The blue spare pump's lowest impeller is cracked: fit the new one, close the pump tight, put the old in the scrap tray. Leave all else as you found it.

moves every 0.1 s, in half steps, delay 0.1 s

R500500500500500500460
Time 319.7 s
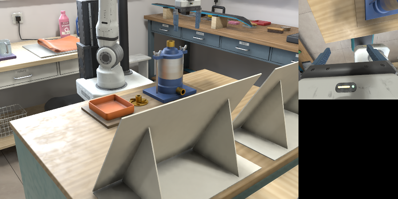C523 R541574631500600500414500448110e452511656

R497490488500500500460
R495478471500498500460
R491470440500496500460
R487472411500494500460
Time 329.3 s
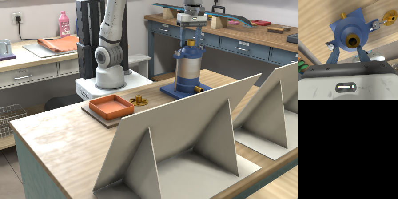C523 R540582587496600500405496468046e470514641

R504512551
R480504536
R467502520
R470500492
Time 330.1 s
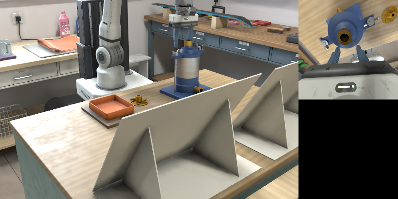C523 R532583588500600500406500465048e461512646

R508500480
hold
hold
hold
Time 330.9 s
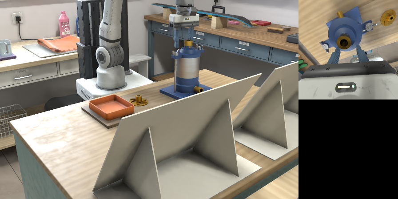C523 R533583585500600500406500465045e463512645

hold
hold
hold
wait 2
R497484495498502501540
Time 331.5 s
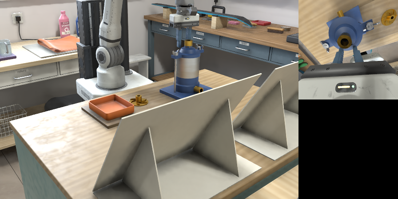C523 R533583586500600501407501464028e463512645

R497466495498502501540
R498442496498500501540
R505428502500498500540
R535424508500492500540
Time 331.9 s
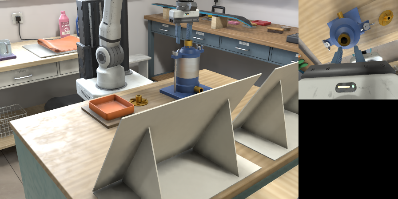C523 R533577585500600500406500465039e462512645

R564430514500486500540
R594452520500480500540
R604476524500478500540
R605510525500476500535
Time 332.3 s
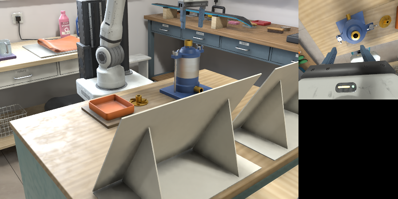C523 R544563588500600500410500457075e469514642

R601540525500478500500
R587566521502480499500
R572584517502484499500
R554598512500488500500
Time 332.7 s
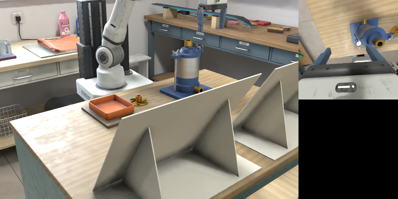C523 R566571593500600500418500442110e486520637

R541604512499490498500
R530608508499492498500
R522610505
R515612504500496500500
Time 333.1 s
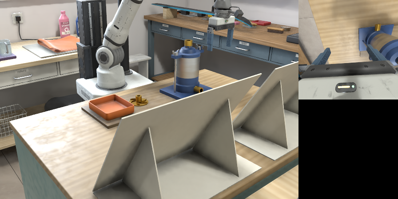C523 R574592595500600500422500437110e492523635

R511612504
R505612502
R504608500
R503590501
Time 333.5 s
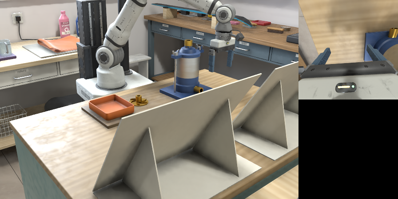C523 R576612595500600500423500436110e496526634

R500564500
R498540501
R498524501
R500512500
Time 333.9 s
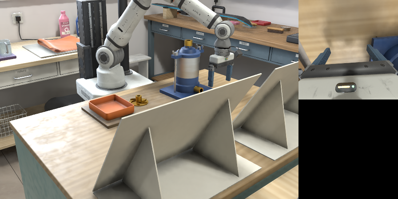C523 R576627595500600500423500436110e501529632

R500504500
hold
hold
hold
R494500492
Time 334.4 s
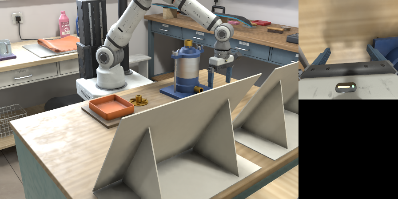C523 R576629595500600500423500436110e501529631

R487498486
R484498485
R483498493
R476500491
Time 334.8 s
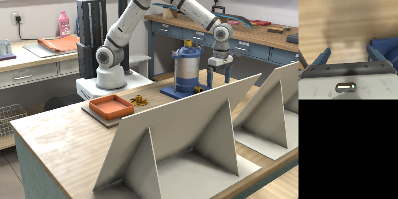C523 R575629594500600500423500436108e500529631

R466500489
R456500487499504503500
R447502486
R439502483
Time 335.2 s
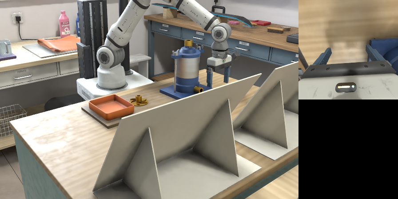C523 R574628593503600500424502435103e498527631

R492494497500500500500
R500494500501500497500
R509496500499502498493
hold
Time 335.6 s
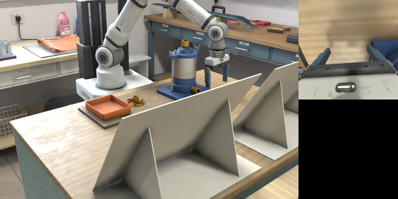C523 R573627593506600501425505434110e497527631

hold
R502480499499500503460
R502460499501500502460
R500432500500500500460
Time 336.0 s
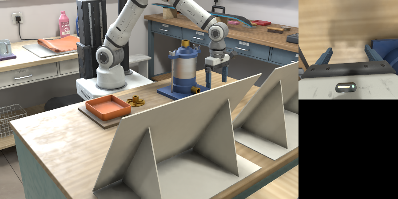C523 R573627593505600500424504435093e497526631

R500418500500500500460
R501408502500500500460
R503406501500500500468
R497402499497498504500
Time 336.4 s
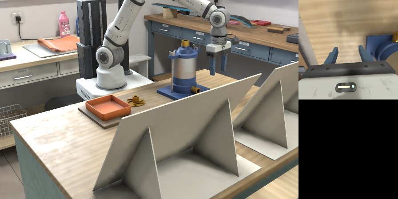C523 R573611593505600500424504435057e492523634

R492396497494496507500
R484394494494492507500
R475396494497488504500
R460402490501480502500
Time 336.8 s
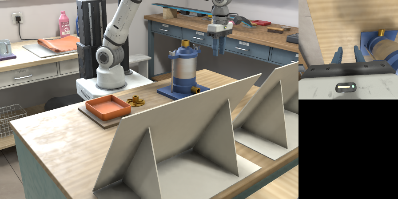C523 R571588592501600498427499432034e487520637

R446410488503472501500
R429426485504464503500
R417446484502458504500
R422478484502460504500
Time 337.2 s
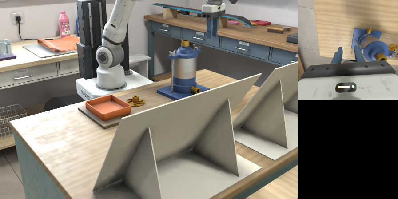C523 R559571590501600499443500418034e478516639

R439504487501468502500
R465522492501482502500
R488524497
R500516500
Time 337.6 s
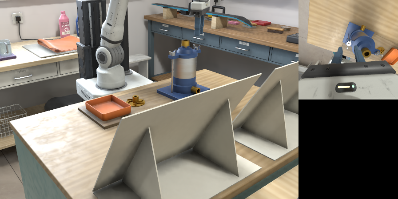C523 R548571588500600500459500409034e472515640

R500508500
hold
hold
hold
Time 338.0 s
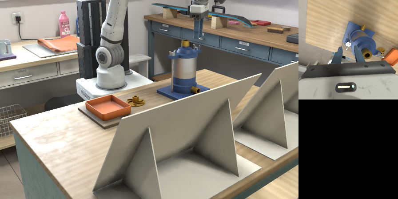C523 R548573588499600500459499409034e472515640

R498516501
R496534502
R498546501
R500548500
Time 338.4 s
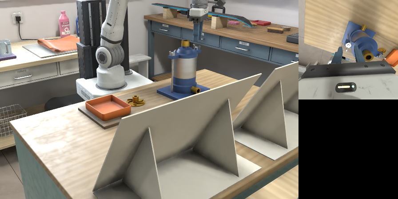C523 R548578588499600500459499409034e472515641

R500538500
R500526500
R500512500
hold
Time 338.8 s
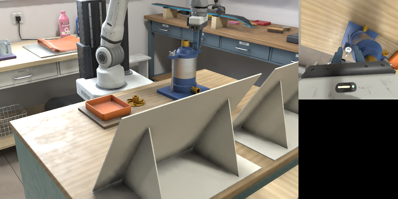C523 R548585588499600500459499409034e472515640

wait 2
R498498501502502499475
hold
R500500500500500500500
R500500500
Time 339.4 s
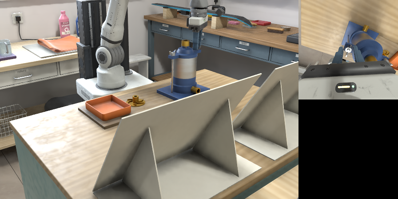C523 R548585588500600500458500409026e472515640

hold
hold
hold
hold
R501500502499484498500
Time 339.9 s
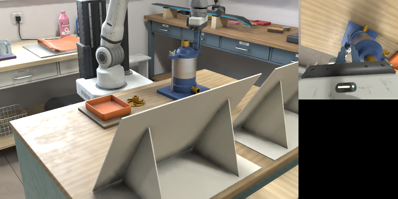C523 R547585588499600500459500409016e472515640

R501500502499466498500
R501500502500456500500
R502500499500454500500
R503500501500452500500
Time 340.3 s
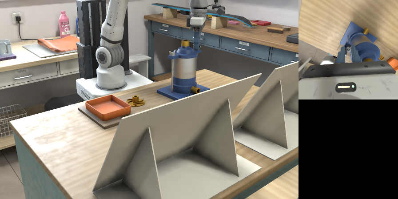C523 R547585588500600500479500402018e472515640

R500500500500502500500
hold
hold
hold
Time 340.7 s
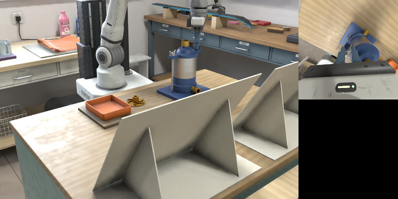C523 R548585588500600499479499402017e472515640

hold
R500500500500492500500
R500500500500482500500
R500500500500474500500
R500500500500472500500
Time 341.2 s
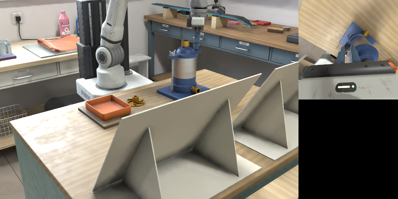C523 R547585588500600500486500401017e472515640

R500500500500472500500
R500500500500470500500
hold
R500500500500486500500
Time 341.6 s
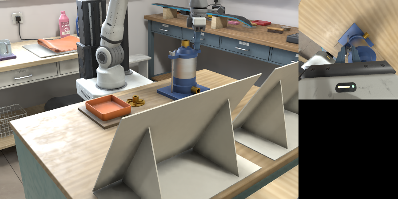C523 R547585588500600500499500400017e472515640

hold
hold
R500500500500476500500
R500500500500460500500
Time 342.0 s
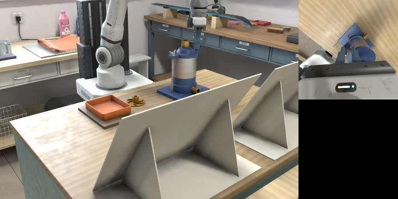C523 R547585588500600500501500400017e472515640

R500500500500452500500
R500500500500452500500
R500500500500452500500
R500500500500454500500
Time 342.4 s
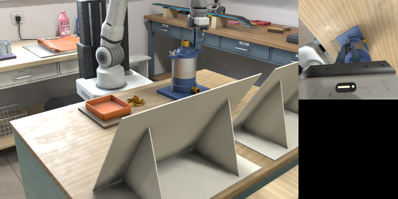C523 R547585588500600500530500405017e472515640

R500500500500468500500
hold
hold
hold
